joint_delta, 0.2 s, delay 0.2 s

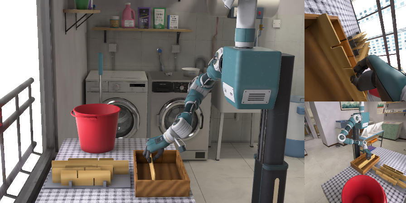R joints 12 61 -68 122 -16 -75 63, 362 -261 826, 10 -48 -87, 99 15 3, 0, tips 17 42 122, 22 56 125, 4 54 123, -10 38 59, -21 37 55. Torso joints 804. Base. Camera 567 1438 1502, -11 -97 -23, -99 11 2

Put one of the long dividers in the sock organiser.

R502480480455479521521500t502517492i499491497m500493497r500500500l501500500 T499 B500500500
